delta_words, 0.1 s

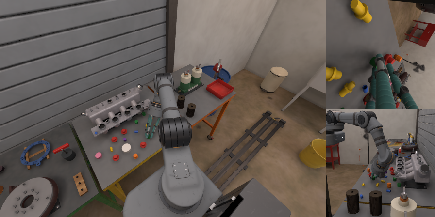R -99 847 493, -28 67 -69, 68 -37 -63, 30. Base. Camera 1717, 0 76 65, 100 0 0

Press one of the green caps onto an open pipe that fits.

R right 0 close 28
